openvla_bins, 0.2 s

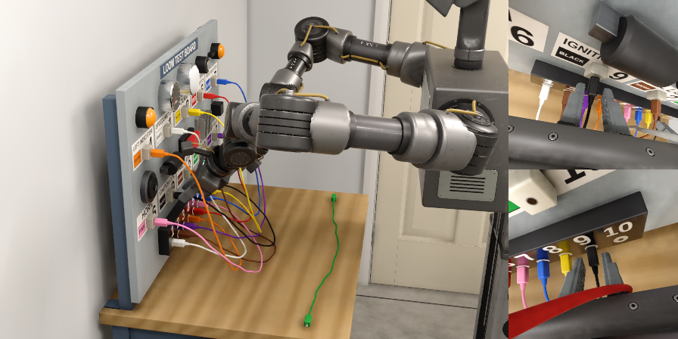R -90 29 1959, -68 67 29, 20 -21 96, 24. L -157 52 1660, -61 50 62, 19 -67 72, 24. Base. Camera 890, 0 -92 -39

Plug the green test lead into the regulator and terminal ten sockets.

151 106 118 128 128 128 55 154 118 112 128 128 128 55 128 128 128
